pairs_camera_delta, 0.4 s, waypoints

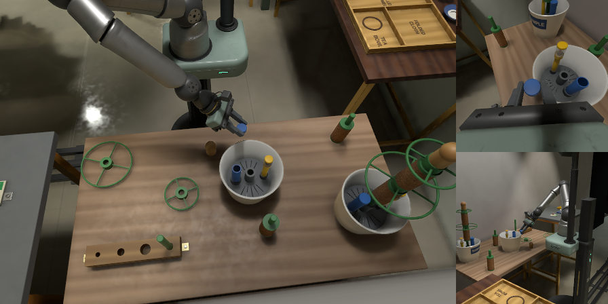R 44 -79 917, 71 47 52, -25 86 -44, 33. Camera 980, 1 -45 -89

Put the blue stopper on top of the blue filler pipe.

position x=-8 y=+49 z=-52 rotation rx=-0.5 ry=+8.1 rz=+15.1 grip=-10
